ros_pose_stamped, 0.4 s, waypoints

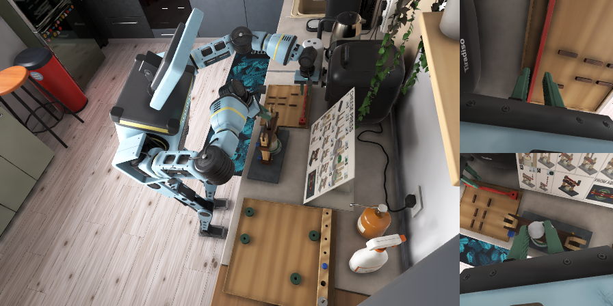R 476 8 1149, 55 19 -82, 35 -94 1, 27. L 644 307 972, 0 -2 -100, -99 13 0, 24. Base. Camera 570 -783 2028, -21 55 -81, 98 12 -17
right_pose: {position: {x: 0.4758, y: 0.0077, z: 1.1487}, orientation: {x: -0.938, y: -0.169, z: -0.299, w: 0.048}}
right_gripper: {position: 0.0269}
left_pose: {position: {x: 0.6445, y: 0.3066, z: 0.9719}, orientation: {x: 0.659, y: -0.752, z: 0.005, w: 0.007}}
left_gripper: {position: 0.0240}
base: {forward: 0.0000, left: 0.0000, turn_left: 0.000}

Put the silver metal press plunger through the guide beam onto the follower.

right_pose: {position: {x: 0.4757, y: 0.0068, z: 1.1429}, orientation: {x: -0.938, y: -0.169, z: -0.299, w: 0.049}}
right_gripper: {position: 0.0010}
left_pose: {position: {x: 0.6442, y: 0.3061, z: 0.9718}, orientation: {x: 0.659, y: -0.752, z: 0.005, w: 0.007}}
